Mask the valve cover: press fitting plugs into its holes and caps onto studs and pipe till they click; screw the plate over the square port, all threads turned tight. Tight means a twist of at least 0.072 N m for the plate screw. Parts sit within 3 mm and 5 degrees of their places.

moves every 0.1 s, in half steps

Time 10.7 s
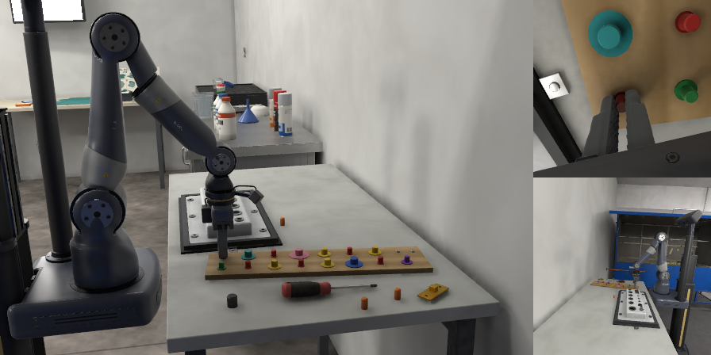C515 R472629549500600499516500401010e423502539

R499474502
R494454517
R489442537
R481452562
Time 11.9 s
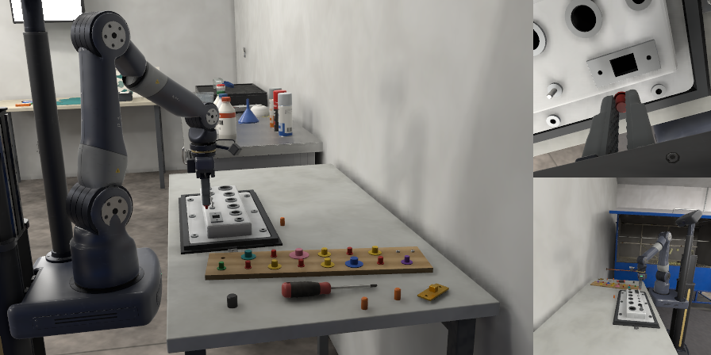C515 R457610598500600499516499401010e414501544

R469488601
R469496601
R470502603
R471508602
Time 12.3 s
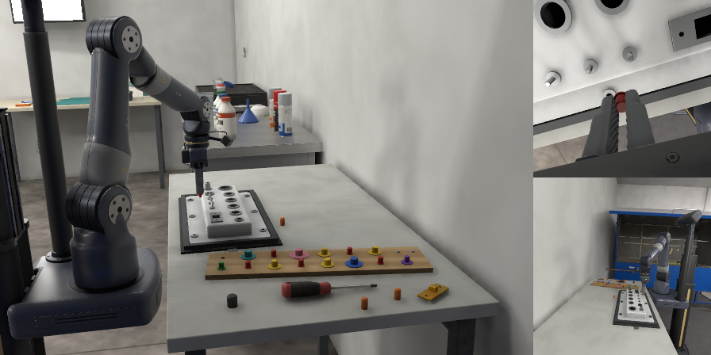C515 R450609620500600500516500401010e418504556

R470512599
R469514601
R470514599
R470514599
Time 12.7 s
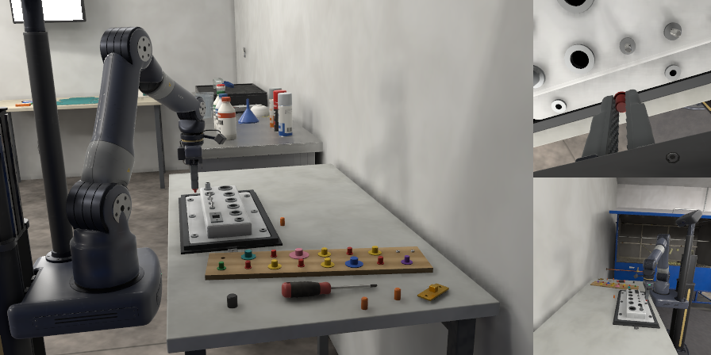C515 R444612642499600500516500401010e420509572

R470514599
R472516591
R477520575
R486522549501500498500
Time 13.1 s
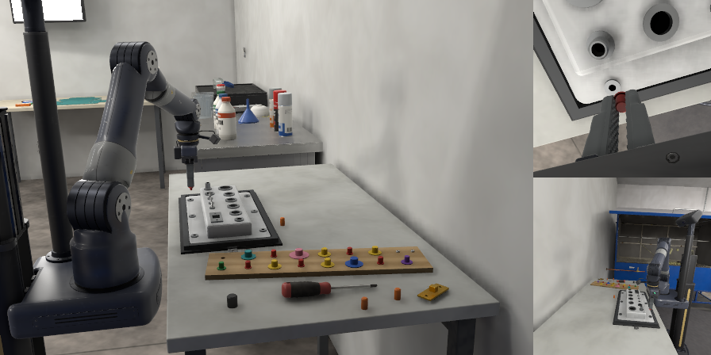C515 R438616660500600500516500401010e420518587

R492520521
R497510505
hold
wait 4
R500498496
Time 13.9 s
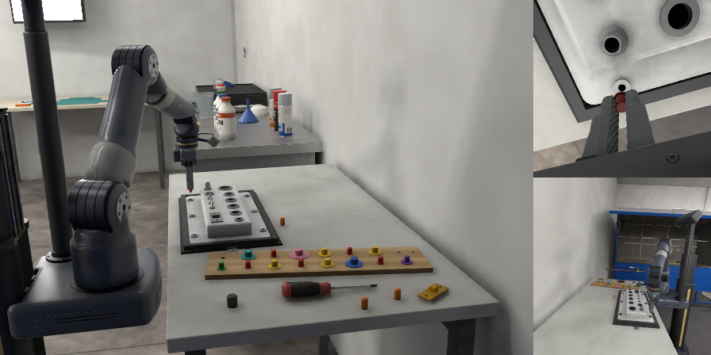C515 R437618662500600500516500401010e420520590

hold
hold
hold
R500512500
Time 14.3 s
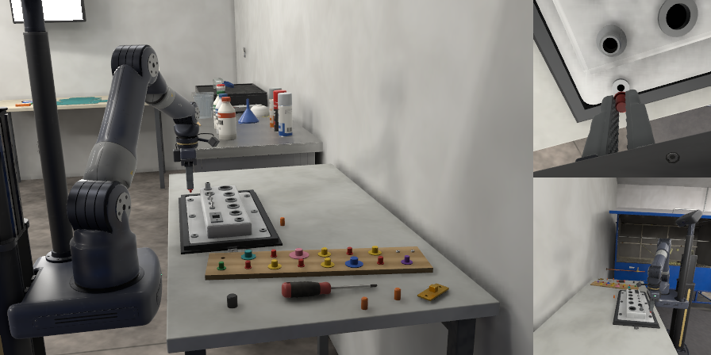C515 R437619662500600500516500401010e420520589

R498524499
R498532499
R498532499
R499532497
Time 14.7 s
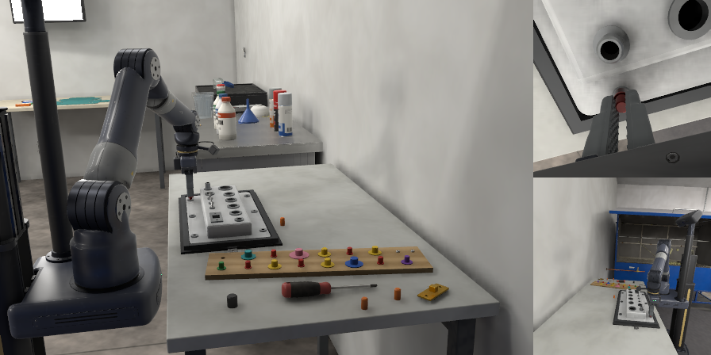C515 R437626662500600500516500401010e421522592

R499530497
R501530498
R501538498
R501536498
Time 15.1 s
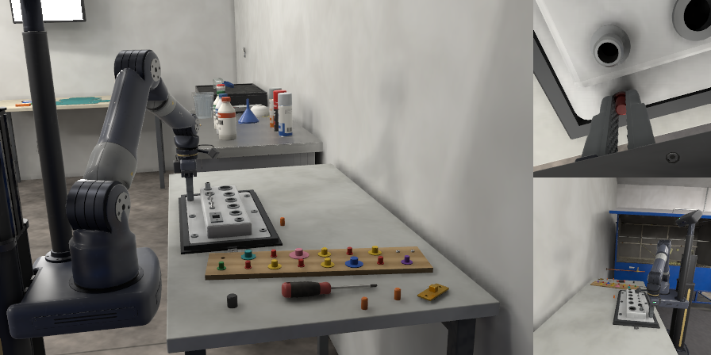C515 R437627662500600501516501401011e421523593

hold
hold
R501516498
R501502498499500502514
R501498498
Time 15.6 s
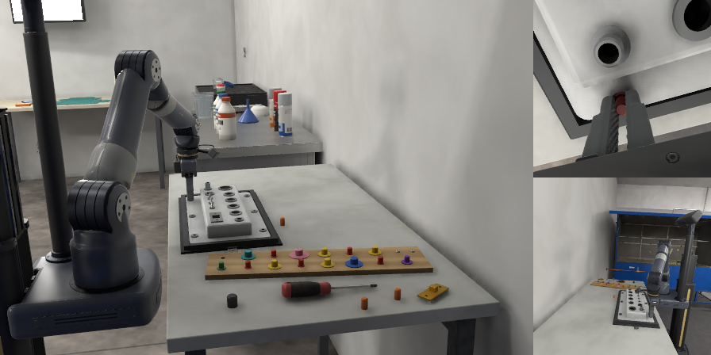C515 R437627662500600500516500401015e421523593

R501498498500500500500
hold
R500494496
R501486498
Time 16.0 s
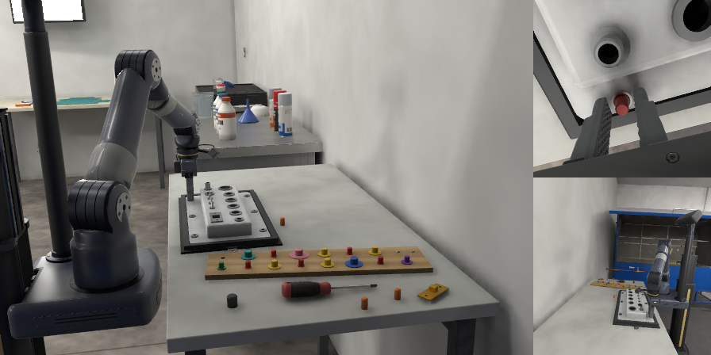C515 R437627662500600500516500401024e421523593

R502474496
R511454481
R521444461
R535452437
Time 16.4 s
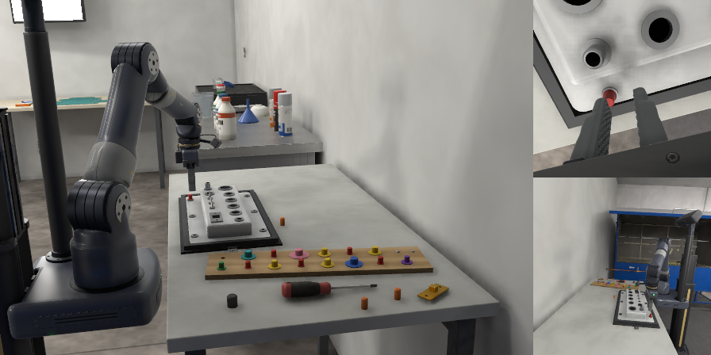C515 R440617656500600500516500401024e421518587

R545464420
R551476412
R551484407
R552490405
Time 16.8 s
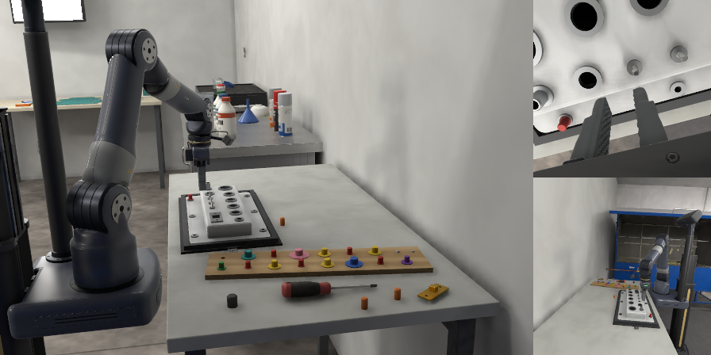C515 R450613640500600500516500401024e423510573

R554494406
R553498408
R551498407
R551500407
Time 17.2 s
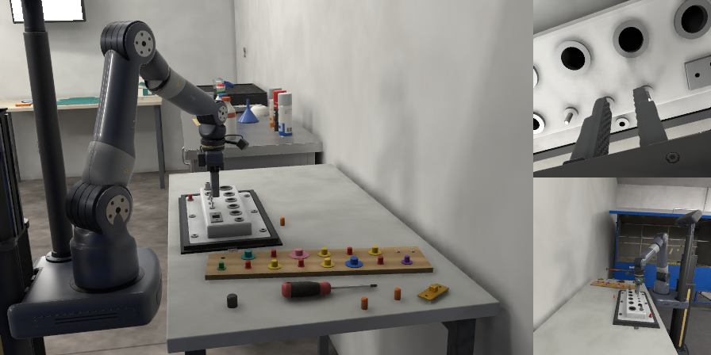C515 R463612618500600500516500401024e424506562

R552502405500500500500
R551506407
R553508408
R554510406
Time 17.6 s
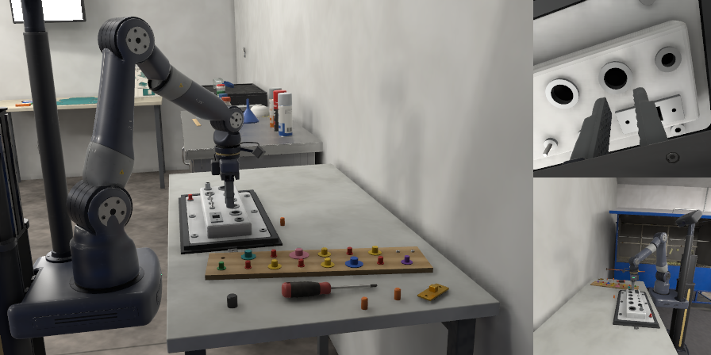C515 R474614598499600501516501401024e425504553

R554510406
R551512407
R551512407
R553512408
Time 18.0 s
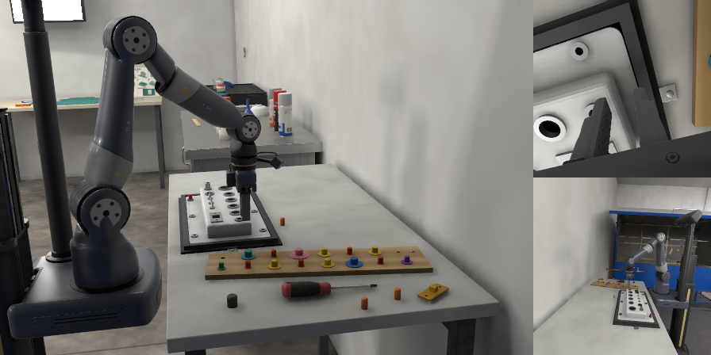C515 R486616578499600500516501401024e428504548

R553510408
R552510410
R552512410
R549516417
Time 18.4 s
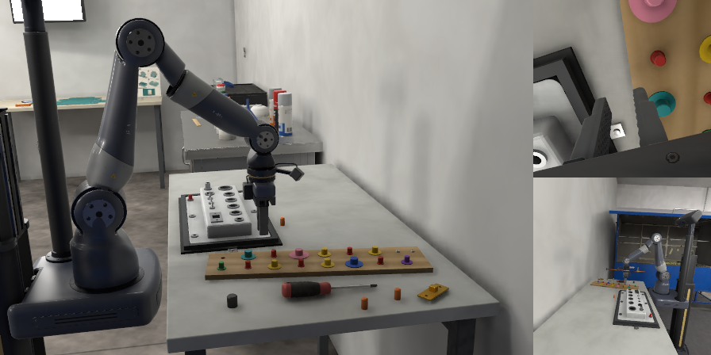C515 R497619559499600500516500401024e434505543

R542518427
R527520453
R513520477
R503514493
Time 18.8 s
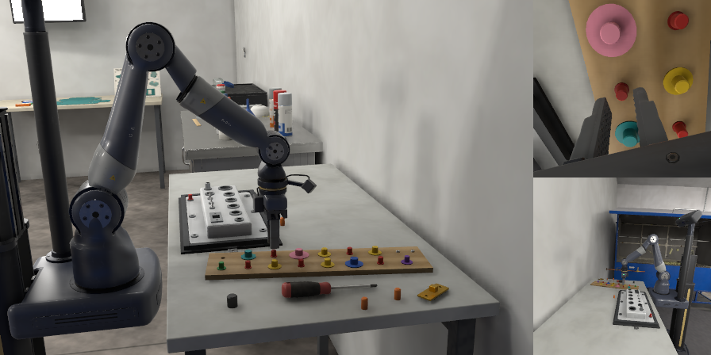C515 R502623550500600500516500401024e441508540

R501504498
hold
hold
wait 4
R497510501
